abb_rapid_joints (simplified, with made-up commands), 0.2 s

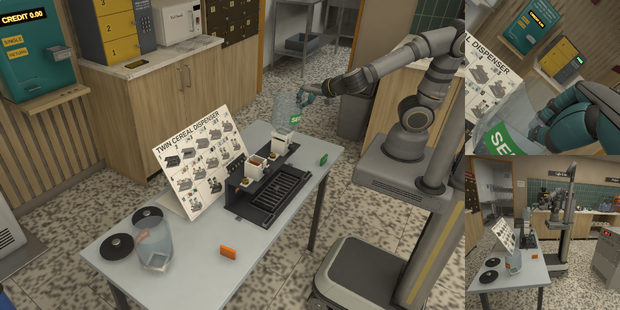R joints -19 -16 26 132 -66 42 102, 401 189 360, 38 -1 -93, 91 -16 37, 0, tips 12 36 104, 17 44 105, 2 44 105. Torso joints 569. Base. Camera -25 1184 887, 48 -66 -57, -81 -59 -1
MoveAbsJ [-19.0,-15.6,26.4,132.3,-65.9,41.6,101.6], v10, fine, tool0;
g_MoveTo 0.0;
Set_thumb [12.4,35.6,103.6];
Set_index [17.4,44.0,105.0];
Set_middle [2.5,44.2,104.7];
Set_torso [568.8];
Set_base [0.0,0.0,0.0];

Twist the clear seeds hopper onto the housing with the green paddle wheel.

MoveAbsJ [-18.7,-14.8,27.0,132.6,-67.1,42.0,103.5], v30, fine, tool0;
g_MoveTo 0.2;
Set_thumb [16.1,69.5,82.5];
Set_index [15.6,18.8,89.9];
Set_middle [4.5,31.6,97.2];
Set_base [-0.1,0.0,0.0];
